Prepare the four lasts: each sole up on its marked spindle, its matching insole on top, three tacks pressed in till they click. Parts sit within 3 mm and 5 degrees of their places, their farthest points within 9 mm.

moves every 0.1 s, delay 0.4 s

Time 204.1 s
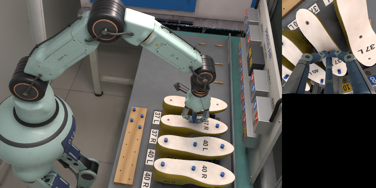C547 R555740439501600500593499536007t500488646i510505646m490506647e481633443

R500504500500501501500t500515492i483490489m518487487
hold
hold
R500502500t500511494i487492492m513490491
R500500500t500504499i496497498m505497498
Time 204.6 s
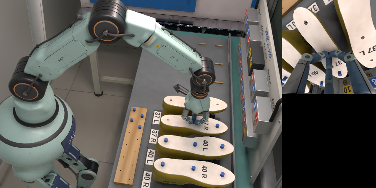C547 R555742439501600500593499536007t500488646i510505646m490506647e482633443

Rt500499500i501500500m499500500
Rt500497500i503502500m498501500
Rt500496500i503502500m497502500
Rt500497500
Rt500499500m498501500
R500498500m498501500
R500491500
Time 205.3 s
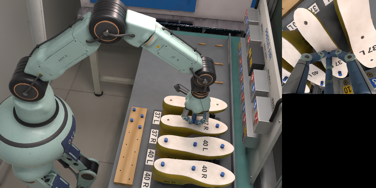C547 R555742439500600500594500535011t500486646i511506646m489507647e482634443

R497484501499499499500i501501500m498501500
R487485504t500499500
R475489508i501501500
R463494512i501501500
R455498514
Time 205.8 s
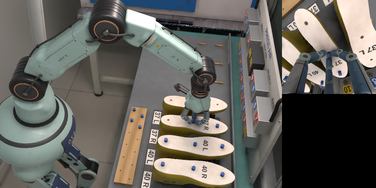C547 R555740439500600500594500535016t500484646i514507646m486508646e481633443

R453500514
R452500514
R451501514
R453504514
R457513513
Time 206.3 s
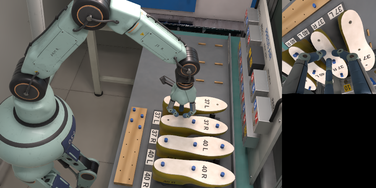C547 R540735444502600499593499536019t500483646i515509646m485509647e469622445

R463525512
R473537509
R482544506
R488545504
R491543503
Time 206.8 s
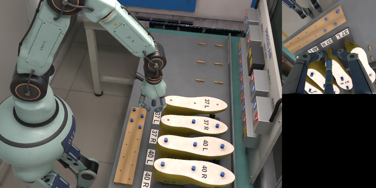C547 R515738452502600499593499536019t500483646i515509646m485509647e455612447

R495537501
R498530500
R500521500
R500515500
R500508500
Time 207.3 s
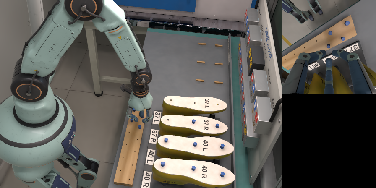C547 R505761455501600499593499536019t500483646i515509646m485509647e467620450

hold
hold
hold
hold
Rt500504500i497498500m504498500
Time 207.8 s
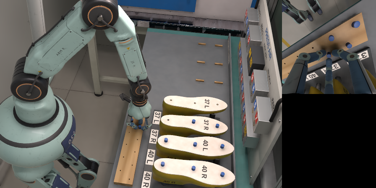C547 R505772455501600499593499536019t500483646i515509646m485509647e476627451

hold
Rt500504500i496498500m504497500
Rt500504500i496498500m504497500
Rt500504500i496498500m505497500
Rt500501500i499499500m502499499
Rt500504498i495497497m506497496
Rt500506496i492495495m509495494
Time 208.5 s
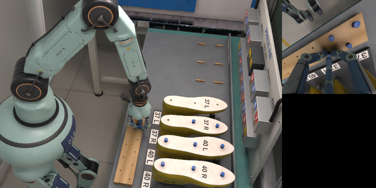C547 R504772455501600499593499536013t500486646i513508646m488507647e476627451

hold
hold
Ri493496496m507495496
hold
hold
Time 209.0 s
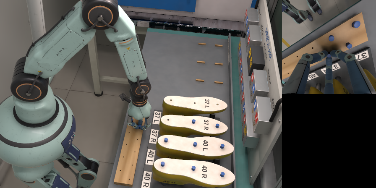C547 R504772455501600499593499536008t500488646i511506646m490506646e476627451

R500490500t500510495i488494493m512493493
R500479500t500514493i483491489m517490489
R502469499m518490488
R505461498t500514493i483490489
R507455497
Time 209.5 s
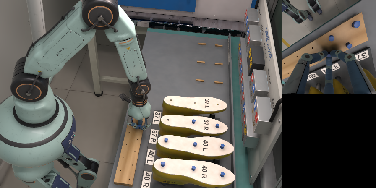C547 R504771455501600499593499536008t500488646i511506646m490506646e476627451

R508450497
R512450495
R518454492
R529466487
R539480482
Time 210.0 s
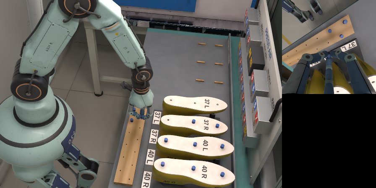C547 R507751454501600499593499536007t500489646i510506646m490506646e462616449

R543492479
R540500480
R528508487500500500500
R515513494
R505510498500501500500
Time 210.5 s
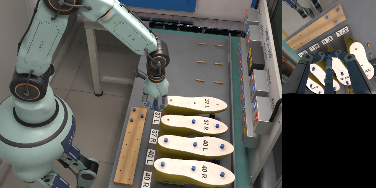C547 R521732447501600499593499536007t500489646i510506646m490506646e454612446

hold
R500500500500500499500
hold
hold
R500502500
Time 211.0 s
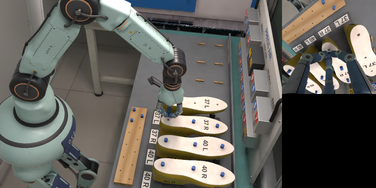C547 R531736442500600500594500535007t500489646i510506646m490506646e464618444

R500505500
R499506500
R499506500
R500507501
R500507501
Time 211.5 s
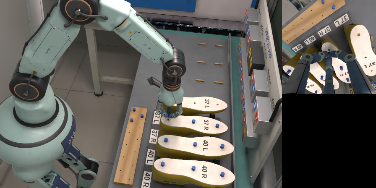C547 R531736442501600500594499535007t500489646i510506646m490506646e464618444

R500505500
hold
hold
hold
R500503501
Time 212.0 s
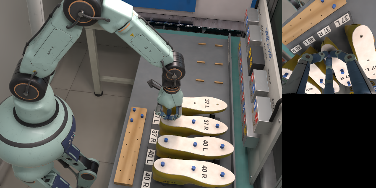C547 R531740443501600500594499535007t500489646i510506646m490506646e466619444

R500507501m517489489
R500507500
R500506500
hold
hold
R500502500t500510494i487493492m513492492
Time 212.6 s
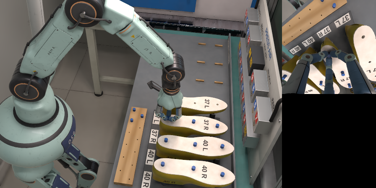C547 R531742443501600500594499535007t500489646i510506646m490506646e467620444

R500500500t500504499i495497498m505497498
R500500500t500499500i501500500m499500500
Rt500497500i503501500m497501500
Rt500496499i503502499m497502499
hold
Ri501501500m498501500
R500498500t500499501i501501501m498501501
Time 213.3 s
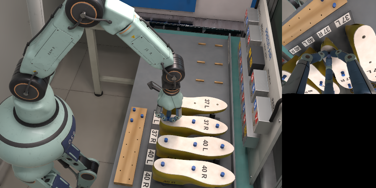C547 R531742443501600500594499535010t500487646i511507646m489506647e467620444

R499490500t500499501i501501501
R497483502500499500500i501501501
R486484510t500499500m499501500
R473491519i501500500
R463496526i501500500
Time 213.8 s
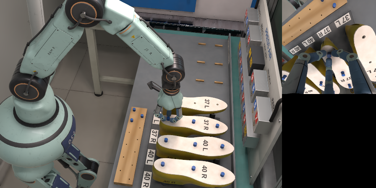C547 R531741443501600500594499535017t500483646i514508646m486508646e467620444

R457500529
R457509528
R460519525
R466532520
R473541514
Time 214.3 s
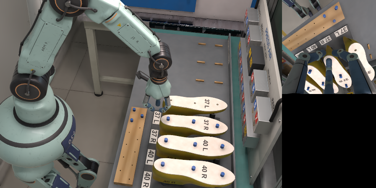C547 R521736450501600500593499536019t500482646i515509646m485509646e457614447

R478547509
R483546506
R489541504
R494534502
R498525501
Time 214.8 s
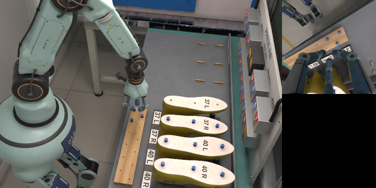C547 R500752463501600500593499536020t500482646i515509646m485509646e456613452

R499517500
R500509500
hold
R500500500
hold
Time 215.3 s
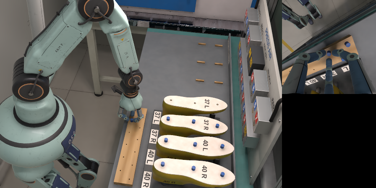C547 R496769465501600500593499536020t500482646i515509646m485509646e471624456

hold
Rt500504500i496498500m504498500
hold
Rt500504500i496498500m504498500
Rt500504500i496497500m504497500
Rt500504500i496497500m504497500
Rt500501500i499499500m501499500
Rt500503498i495497497m505497497
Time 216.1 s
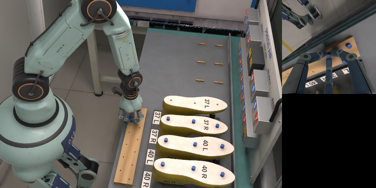C547 R496772465501600500593499536014t500485646i513508647m487508647e473626457

Rt500506496i491495494m509495494
hold
Ri493496495
Ri493496496m507496496
hold
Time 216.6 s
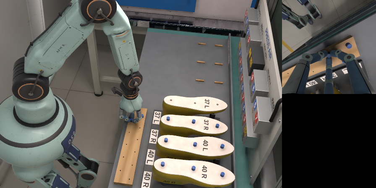C547 R496772465501600500593499536009t500487647i511506647m489506647e473626457

hold
R500491500t500509495i488493493m512493492
R501480500t500514493i483490489m517490489
R504471500m517490489
R507466500i483490489m517490489
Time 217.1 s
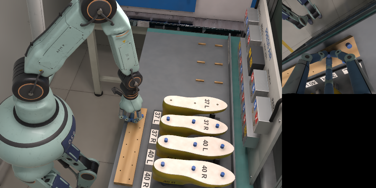C547 R496772465501600500593499536008t500488646i510506646m489506646e473626457

R512459500
R515455500
R518455500
R523456500
R531464500
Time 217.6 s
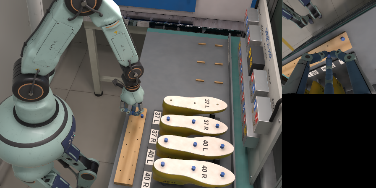C547 R498758465501600500593499536007t500488646i510505646m490506646e464618454

R539473499
R547484498
R549494499
R551498499
R552500498
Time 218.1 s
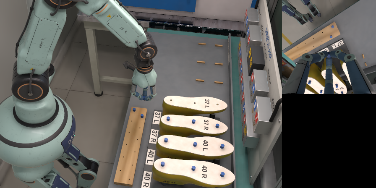C547 R511735464501600500593499536007t500488646i510505646m490506646e451610451

R550501498
R551501499
R551500499
R551500498
R551501498
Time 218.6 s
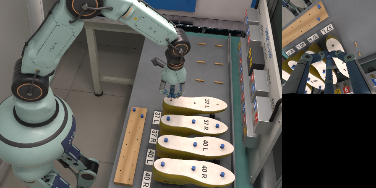C547 R538731463500600500593500536007t500488646i510505646m490506646e465619452

R550501499
R548500499
R542502499
R529508499500501499500
R514512499
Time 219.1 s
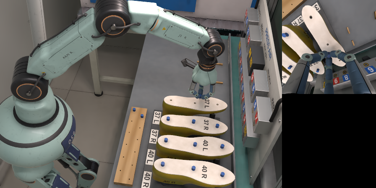C547 R566731462500600500593500536007t500488646i510505646m490506646e484636453

R506508499
hold
hold
hold
hold
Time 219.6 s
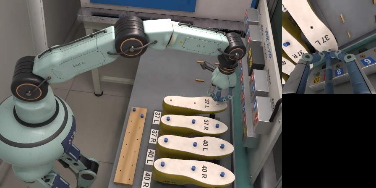C547 R581735461500600500594500535007t500488646i510505646m490506646e496656454

R500502500
R500505500
R500506500i483491489m516489489
R500506500
R500507500
R500507500
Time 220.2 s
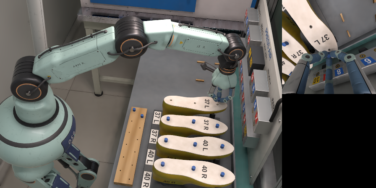C547 R582735461501600500594499535007t500488646i510505646m490506646e496657454

R500504500
hold
hold
R500503500500500499500
R500507500
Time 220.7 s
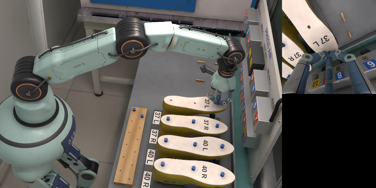C547 R582739461501600500594500535007t500488646i509506646m490506646e497658454

R500508500
R500506500
R500504500
hold
hold
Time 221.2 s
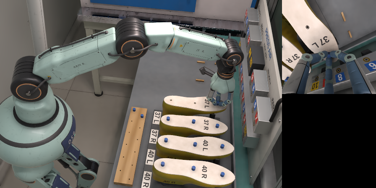C547 R582741461501600500594499535007t500488646i509506646m490506646e497658454

R500502500t500507496i491495495m509495495
R500500500t500500499i499500500m501500500
R500500500t500498500i502501500m498501500
Rt500496500i503502500m497501500
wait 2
Ri502501500m499501500
R500498500m499501500
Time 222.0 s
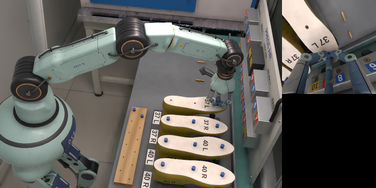C547 R582741461502600500594499535011t500486646i511507646m488507646e497658454

R499490500t500499501i502501501
R496482501m499501501
R483484503500499501500t500499501
R468491504i501500500
R455495505
R447498505
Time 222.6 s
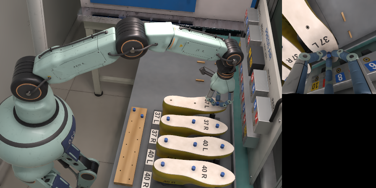C547 R582740461501600500594499535017t500483646i514509646m486508646e497657454

R444500506
R445500506
R446500506
R446500506
R446500506
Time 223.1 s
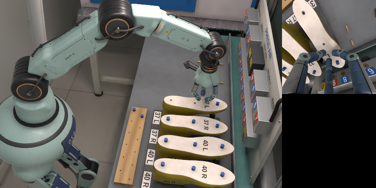C547 R563735464501600500593499536019t500482647i515509647m485509647e484637454

R446501506
R448508506
R452517505
R462530504
R472542502
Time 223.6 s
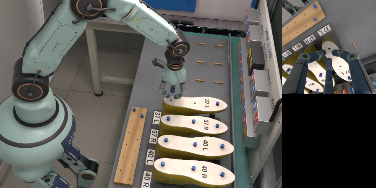C547 R533735467502600500593499536019t500482647i515509647m485509647e466619454

R483548502
R488550501
R493543500
R497534500
R499525500
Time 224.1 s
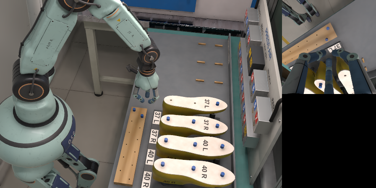C547 R510748470501600500593499536019t500482647i515509647m485509647e460616455

R500517500
R500508500
hold
R500500500
hold
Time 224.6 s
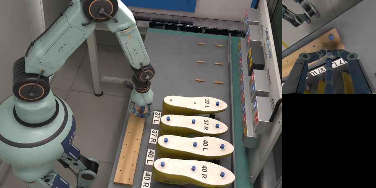C547 R507769470500600500593500536019t500482647i515509647m485509647e475627459

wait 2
Rt500505500i496498500m505497500
hold
Rt500505500i496498500m505497500
Rt500505500i496497500m506497499
Rt500501500i496497500m501499499
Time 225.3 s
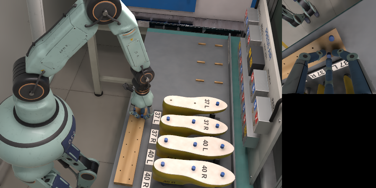C547 R507772470501600500593499536019t500483647i515509647m485509647e476629459

Rt500503498i497498498m505497497
Rt500506496i493496495m509495495
Rt500506497i495497496m508496496
hold
hold
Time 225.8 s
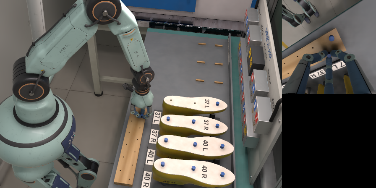C547 R507772470501600500593499536010t500487648i511506648m489506648e476629459

R500490500t500508496i491495495m510493494
R501479500t500511495i487493493m514491492
R502470500i487493492m514491491
R504463500
R507456500t500511494i486492492m515491491
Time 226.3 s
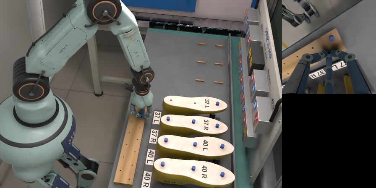C547 R507771470501600500593500536008t500488647i511506646m490506647e476629459

R509451499t500512493i484491490m516490489
R515452498t500514492i483490489m518489488
R522456497t500514492i482490488m519489487
R534465496
R543477495
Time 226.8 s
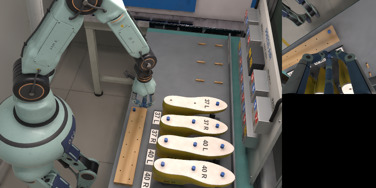C547 R509751470501600500593499536007t500489646i511506646m490506647e464618456

R549490494
R552497494t500510495i487493493m514492492
R553500493t500511494i485492491m515491490
R551501494i486492492m515492491
R548501494t500512494i484491491m516490490
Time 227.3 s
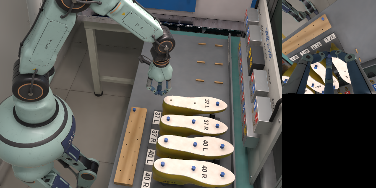C547 R526732468500600500593500536007t500489646i511506646m491505646e458614453

R543503494t500513493i483490489m518489488
R530508496500501499500t500514492i482489488m519489487
R515513498
R505509499t500512494i484491491m516491490
R501503500t500510495i487493493m513492492
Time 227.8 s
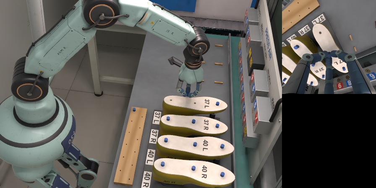C547 R553731464500600500593500536007t500489646i511506646m490506647e476628453

hold
Ri487493492
hold
hold
R499502500
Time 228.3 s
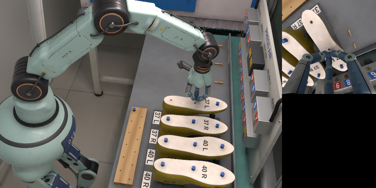C547 R560735463500600500594500535007t500489646i511506646m490506647e482635453

R499505500
R500506500
R500506500
R500507500
R500507500
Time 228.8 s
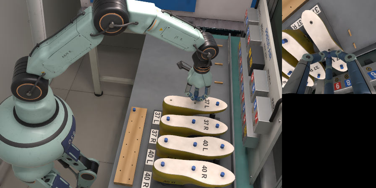C547 R559736463501600500594499535007t500489646i511506646m490505647e482635453

R500504500
hold
hold
R500504501500500499500
R500507501
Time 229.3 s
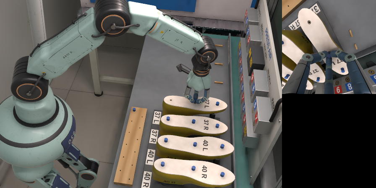C547 R559739463500600500594500535007t500489646i511506646m490505647e483636454

R500508500
R500506500i486492492m515492492
R500504500
R500504501t500512494i485491491m517491490
Rt500514492i483490489m519490488
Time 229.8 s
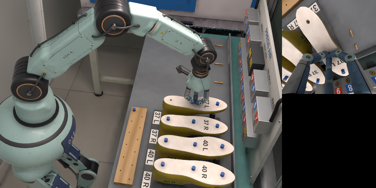C547 R559741463501600500594499535007t500489646i511506646m490505647e484636454

Rm520490487
Rt500511494i486492492m515492491
R500502501t500504499i495497498m505497498
R500500501t500498500i501501500m499501500
R500500501t500497500i503502500m497502500
Rt500496500i504502500m496502500
Rt500497500
Ri501500500
hold
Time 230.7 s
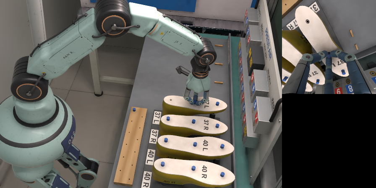C547 R559742463502600500594499535009t500488647i511507646m489506647e484636454

R500498499
R499490500
R496483501t500499500m499501500
R484484504i501501500
R470491507
